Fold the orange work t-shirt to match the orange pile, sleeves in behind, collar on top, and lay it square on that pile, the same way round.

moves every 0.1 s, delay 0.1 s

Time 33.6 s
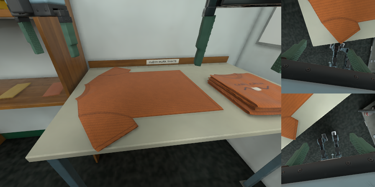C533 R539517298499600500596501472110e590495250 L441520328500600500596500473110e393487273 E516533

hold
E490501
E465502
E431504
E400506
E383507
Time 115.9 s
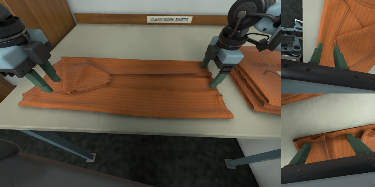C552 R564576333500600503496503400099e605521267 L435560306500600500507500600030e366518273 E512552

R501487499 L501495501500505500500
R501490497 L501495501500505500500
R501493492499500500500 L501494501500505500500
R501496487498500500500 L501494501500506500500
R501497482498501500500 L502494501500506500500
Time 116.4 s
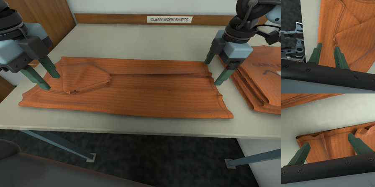C552 R564571331500600503496503400102e606518265 L435558306500600500515500599033e367517273 E512552

R502498479498501500500 L502493501500506500504
R502499482498500500503 L501493501500506500500
R501501488 L501493501500506500500
R500505493 L501493501500507500500
R501509497e503502498 L502493502500507500500
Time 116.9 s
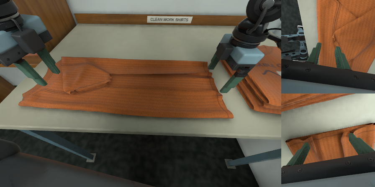C552 R565570322500600500496500400105e611518261 L436554307500600500528500596037e368515274 E512552

R501513498e501502500 L502493502500507500500
R500514498 L501493501500507500504
R500513499 L501494501500506500500
R500510500500500500490 L501493501500506500504
R498500500500500500490 L502493501500506500500
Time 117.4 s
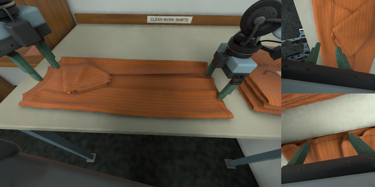C552 R565577321500600500496500400104e612520261 L437550308500600500540500592042e369513275 E512552

R497488500500500500490 L502494501500506500500
R496480500 L501494501500505500500
R495477500500500500489 L500494501500505500500
R494475501 L501495501500505500500
R495475501500500500493 L501496501500504500503e503501504
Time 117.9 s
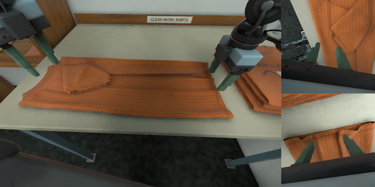C552 R563569321500600500496500400077e611517261 L438547308500600500549500587042e370511275 E512552

R496478500 L501496501500504500500
R496483500 L501497501500503500500
R497490500 L500498500500502500500
hold
L500500500
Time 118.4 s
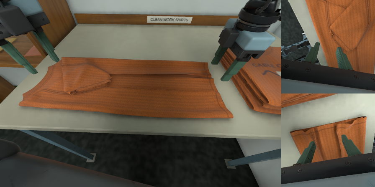C552 R561560321500600500496500400070e609513261 L438545308500600500554500584045e371512276 E512552

hold
R501500500500500500504 L499501501500499500503
R501502501 L494503505500498500500
R500503501500500500505 L487505510500496500500
R499504501 L482507514500494500500
R500505501500500500506 L480509515500492500506
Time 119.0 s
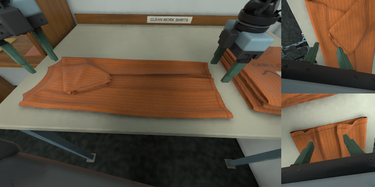C552 R561561322500600500496500400079e608514261 L434547311500600500550500587048e370513276 E512552

R500506501 L479511516500491501500
R500507502500500500507 L479513516500491501504
R500508502 L479515517500491500500
R500509502500500500507e499500501 L479516517500491500504
R500510502 L481517516500490500500
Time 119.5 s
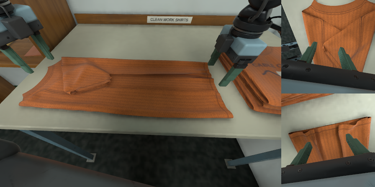C552 R561565322500600500496500400098e609515262 L423554320500600500535500594062e366518273 E512552

R500510502500500500506 L482518515501489500504
R500511501 L484520514501490500500
R500511502 L486521512500490500500e497512500
R501511502 L488522511500491500500
R500512502500500500503 L489523511500492501503
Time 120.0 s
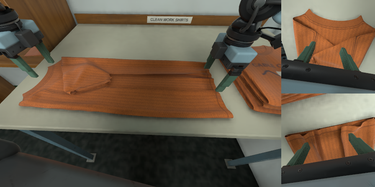C552 R561570323500600500496500400105e608517263 L415563327500600500519500598066e364523272 E512552

R500512502 L491523509501493500500
R500512502 L494523507501493500500
R500510501 L496520505500495500500
R500509500 L498517503500497500500
R500508500 L499513501
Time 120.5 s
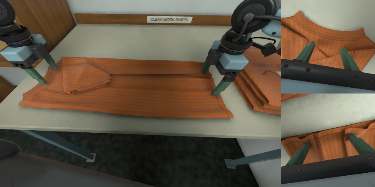C552 R561577324500600500496500400108e609520264 L410576332500600500505500600069e363527272 E512552

R500507500 L499511500
L500506500
hold
hold
R496502499 L496502499
R492502498 L491502498
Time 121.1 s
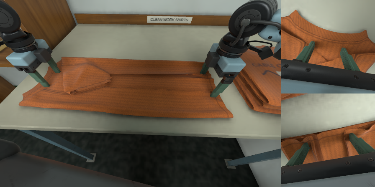C552 R561578324500600500496500400108e609521264 L410579332500600500504500600069e362528272 E512552

R487502498 L487502498
R485502498 L485502497
R483502497 L483502497
R482502496 L482502497
R481502496 L481502497
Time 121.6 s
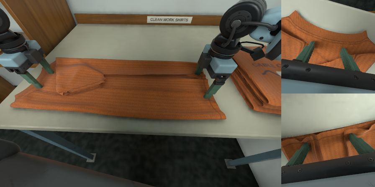C552 R554578323501600500496500400108e606521266 L403579330501600500504500600069e360530268 E512552

R480502496e491495505 L480502496
R480502497 L480502496
R480502496 L480501496
R481502496 L481502497
R482502496 L481502497
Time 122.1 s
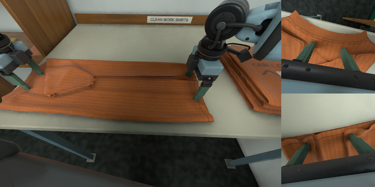C552 R544578321501600500496500400108e601519269 L393579328501600500504500600069e357533262 E512552

R483502497 L482501497
R484502497 L484501497
R485502498 L486502498
R488502498 L488502498
R493502499
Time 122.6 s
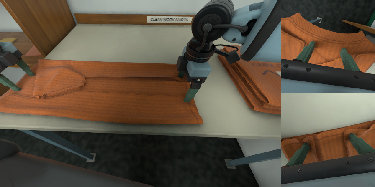C552 R537578320501600500496500400108e597518272 L386579327501600500504500600069e355535258 E512552

hold
L499501500
hold
R499501500 L499501500
R499496500 L500495500
R499489500 L500488500
R500484500 L501484500
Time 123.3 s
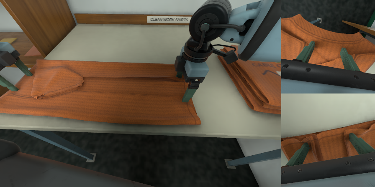C552 R535578319500600500496500400108e596518272 L384579327500600500504500600069e354536257 E512552

R500484500 L501484500
R500491500 L501490500
R500497500
hold
hold
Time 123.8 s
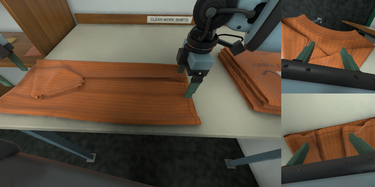C552 R535572319500600500496500400108e596516271 L385573327500600500505500600069e355534257 E512552

hold
R500496500e500500500 L500496500e500496500
R500490500e501499500 L500490500e500489499
R500484500e500496500 L500484500e500481498
R500480500e499492500 L500481499e500475498
R500476500e499488499 L500476500e501471497
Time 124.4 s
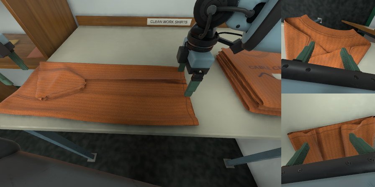C552 R536571320500600500496500400108e596520273 L385572328500600500504500600069e355535259 E512552

R499473500e498486499 L500472500501500500500e501470498
R500474500e498485499 L500474500e501471498
R500476500501500500500e498484498 L500476500e501471499
R500478500e498483498 L500478500e501472499
R500479500e498483498 L500478500e501473499
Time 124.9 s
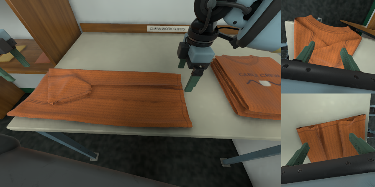C552 R536570324500600501496501400108e596524276 L386571331500600501504499600069e356531261 E512552

R500478501e497483499 L500479500e501473499
R500477500e497482499 L500477500e502471499
R499477500e497482498 L500477501e502472499
R500483500e498485499 L500482500e501478499
R500481500e498484498 L500481500e501475499
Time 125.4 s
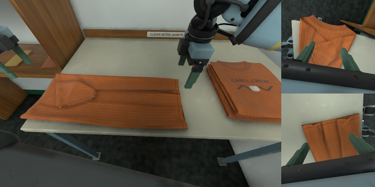C552 R537569327500600501496501400108e595526278 L386570334500600501504499600069e358527263 E512552

R500477500e497481498 L500478500e502470498
R500479500e497482498 L500479500e502471498
R500481500e497483498 L500480500e502472498
R500480500e497482497 L500480500e502470498
R500478500e497481497 L500478500e503466497
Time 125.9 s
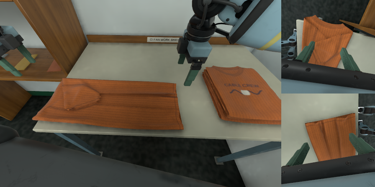C552 R538570331500600501496501400108e595529280 L387571338500600501504499600069e359525266 E512552

R500480500e496482497 L500480500e504465498
R500486500e496485496 L500485500e504467498
R500491500e496489497 L500491500e504471499
R500499500499500500500 L500498500499500500500e504482501
R500503500
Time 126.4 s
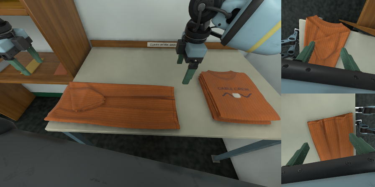C552 R539575336500600501496501400108e594533284 L388576344500600501504499600069e363520271 E512552

hold
L500497500
hold
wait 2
L499499500
L497499498
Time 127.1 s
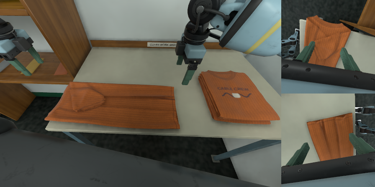C552 R539576336500600500496500400108e594533284 L388576344500600500505500600069e363518271 E512552

L496499497
L495499497
L493499496e498499495
L492499495e497499493
L491498494e496501492
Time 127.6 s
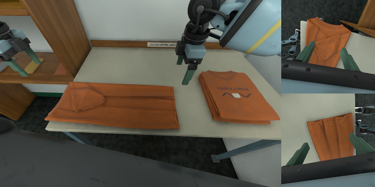C552 R539576336500600500496500400108e594533284 L386576342500600500504500600069e362519269 E512552

L490499493500500499500e495504491
L490501492e494506490
L490501492500501499500e494506490
L490501492500501499500e494506489
L491503491500501498500e494507489
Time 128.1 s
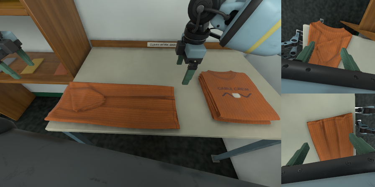C552 R539575336500600500496500400108e594533284 L381576339501600500505500600069e359521264 E512552

L492504491500502498500e494509490
L493504491499502498500e494511490
L495506491499503498500e495512493
L497506492500504497500e495512492
L499507492500504497500
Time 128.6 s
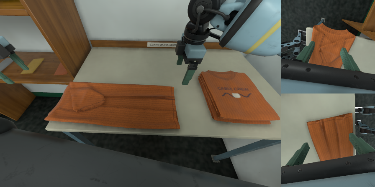C552 R539576336500600500496500400108e594533284 L377578334506600500509500600069e356527259 E512552

L501508493499505497500
L504509494499506497500e497516498
L506508495500506496500e497519498
L509508497500507496500e498519500
L511508498500508497500e500515505
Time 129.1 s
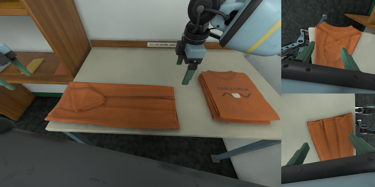C552 R539576336500600500496500400108e594533284 L378583330512599499519499598069e354535256 E512552

L513508500500509497500e500514505
L516507501500510497500
L518506503500510497500
L521505504500510497500e503516512
L523505505501510497500e504509513
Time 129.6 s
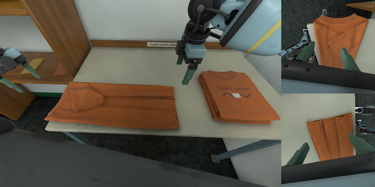C552 R539575336500600500496500400108e594533284 L386586331517598496535497593069e354544260 E512552

L526503507501511498500e505508514
L528504507501510498500e507510518
L529501508501510498500e508506519
L530500507501510499500e509504520
L530498507501510500500e510503520
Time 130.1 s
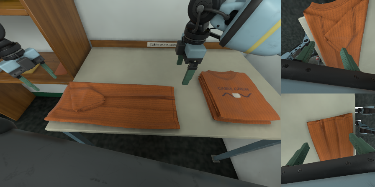C552 R539575336500600500496500400108e594533284 L400588334520598494553494585069e358549268 E512552

L530498507501509500500e511501521
L530496507502509500500e510497519
L528496506502509501500e510495518
L525494505502508502500e511493518
L523493505502507503500e511491517
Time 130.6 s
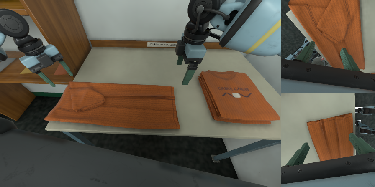C552 R539576336500600500496500400108e594533284 L416587338518598493567493574069e363549279 E512552

L521493504502507503500e510490515
L518493503502507503500e510489514
L516492503502507504500e510489513
L514492503502506504500e509488511
L513493502502505504500e508487509
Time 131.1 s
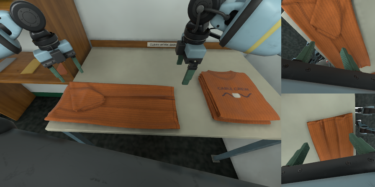C552 R539575336500600500496500400108e594533284 L427583340511599495577495564069e369543287 E512552

L511494501502504504500e507490508
L509493502502504503500e506489506
L506494502502503503500e505492505
L505493502502503503500e505490504
L504497500501502503500e504492503
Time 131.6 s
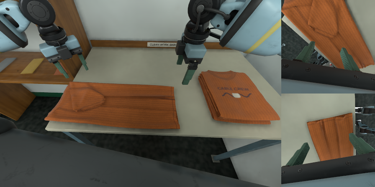C552 R539575336500600500496500400108e594533284 L432579341504600498582498558069e373537291 E512552

L504496501501502502500e503492502
L502499500501501501500
L501498501
hold
L500500500500500501500
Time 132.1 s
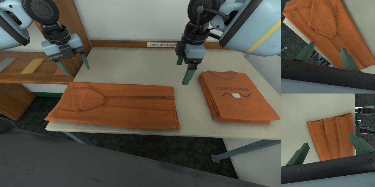C552 R539576336500600500496500400108e594533284 L434578341501600500583499556069e374535293 E512552

hold
hold
hold
B500501499
B500505494
L500500500 B500510488
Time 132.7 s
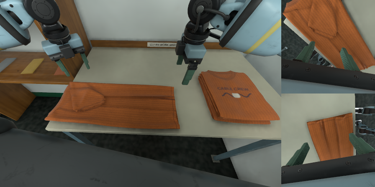C552 R539576336500600500496500400108e594533284 L434578341500600500583500556069e375535293 E512552

B500515481
B500519475
B500524469
B500528465
B501531461
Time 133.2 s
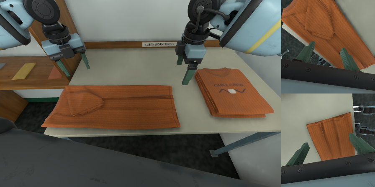C552 R539576336500600500496500400108e594533284 L434578341500600500583500556069e374535293 E512552

B501533457
B501535454
B501537453
B501537453
B501537453
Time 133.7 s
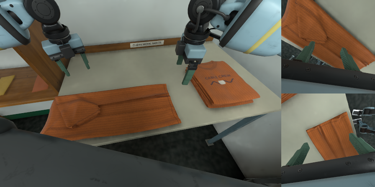C552 R539576336500600500496500400108e593533283 L434578341500600500583500556069e374534295 E512552

B501536454
B501534457
B501532459
B500528463
B500525467
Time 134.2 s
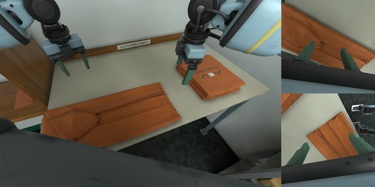C552 R539576336500600500496500400108e594533284 L434578341500600500583500556069e375534293 E512552

B500521473
B500517479
B500512485
B500506492
hold
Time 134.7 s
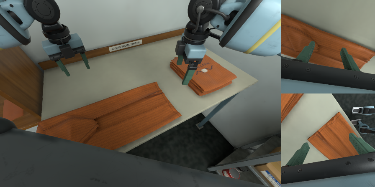C552 R539576336500600500496500400108e594533284 L434578341500600500583500556069e375534294 E512552

hold
hold
hold
hold
B502499500
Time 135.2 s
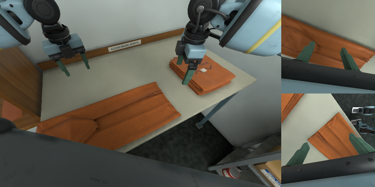C552 R539576336500600500496500400108e594533284 L434578341500600500583500556069e375534293 E512552

B510494500
B518489500
B520488500
B513492500
hold
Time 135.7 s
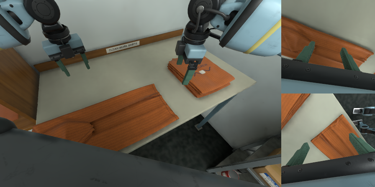C552 R539576336500600500496500400108e593533284 L434578341500600500583500555069e374534293 E512552

hold
hold
hold
hold
hold
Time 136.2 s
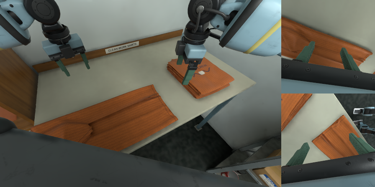C552 R539576336500600500496500400108e594533284 L434578341500600500583500556069e375535293 E512552

hold
R499504496500503500497 L511504502
R500509494500506500500 L524508507500501500497
R501512493500508500496 L533510509
R501512492500509500491 L535511509
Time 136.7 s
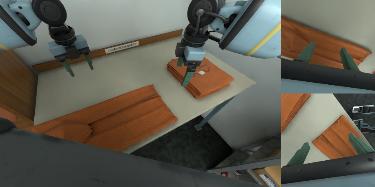C552 R539577335500600500491500400105e595534284 L439579343500600500584500555066e378535296 E512552

R500513490500509500500 L536512509500501500500
R499514489500510500494 L538513510500501500496
R499515490500511500500 L540514511500501499500e532501520
R500516490500512500494 L541515511e534502519
R500517489500512500500 L542515511501501500500e536504518
